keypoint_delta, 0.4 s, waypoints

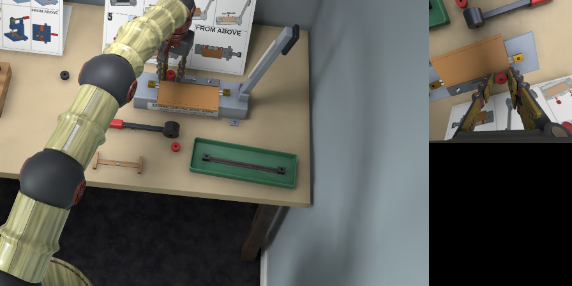R 54 1571 1115, -1 100 -1, -94 0 33, 33. Camera 1665, 10 86 49, 99 -11 0

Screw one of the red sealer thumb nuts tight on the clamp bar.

R501500501495500547505500456
